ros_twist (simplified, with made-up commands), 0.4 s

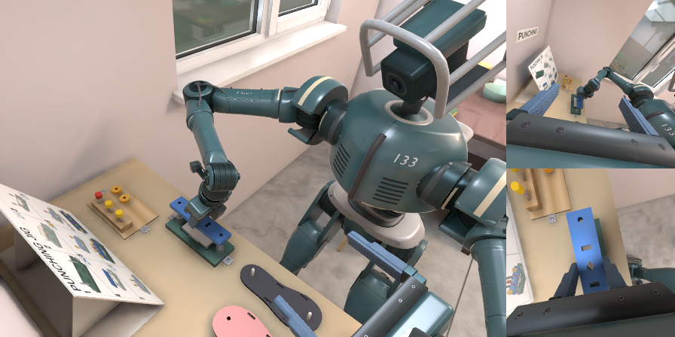R 389 -275 93, 4 -33 -94, -99 -13 0, 44. L 497 123 444, -13 -98 -18, -96 8 27, 110. Base. Camera 722 197 782, -56 -51 -66, -73 68 9

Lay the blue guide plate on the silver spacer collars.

right_twist: {linear: {x: 0.002, y: -0.003, z: -0.012}, angular: {x: 0.01, y: 0.03, z: 0.02}}
right_gripper: {position: 0.034}
left_twist: {linear: {x: 0.000, y: 0.000, z: 0.000}, angular: {x: 0.00, y: 0.00, z: 0.00}}
left_gripper: {position: 0.110}
cmd_vel: {linear: {x: 0.000, y: 0.000}, angular: {z: 0.000}}
